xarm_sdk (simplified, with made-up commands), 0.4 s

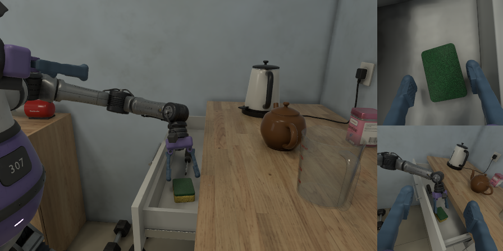R 409 -103 1183, 41 88 -24, 91 -42 1, 79. L 616 140 824, 18 -48 -86, -98 -20 -9, 77. Camera 694 -590 1248, -8 94 -33, 100 9 1
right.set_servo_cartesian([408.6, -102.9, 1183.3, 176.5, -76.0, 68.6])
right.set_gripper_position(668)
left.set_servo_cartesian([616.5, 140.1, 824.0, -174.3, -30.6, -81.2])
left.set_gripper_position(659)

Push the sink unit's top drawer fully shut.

right.set_servo_cartesian([426.1, -52.7, 1121.3, 173.0, -67.3, 59.0])
right.set_gripper_position(69)
left.set_servo_cartesian([596.7, 169.2, 902.9, -170.8, -30.3, -83.4])
left.set_gripper_position(378)
